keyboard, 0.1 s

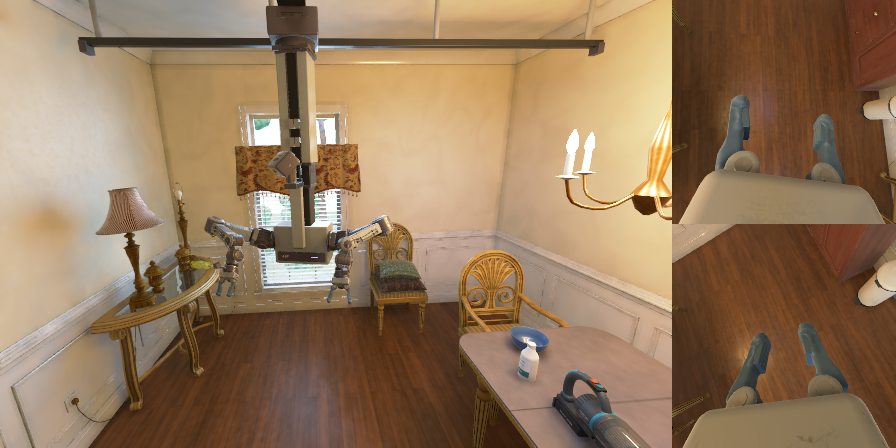R -504 574 1117, -11 73 -68, -99 -1 15, 32. L 2 574 1034, -11 73 -67, -98 1 17, 72. Base. Camera 1006, 0 24 97, 100 2 0

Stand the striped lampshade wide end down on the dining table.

B -3 -19 -2.9
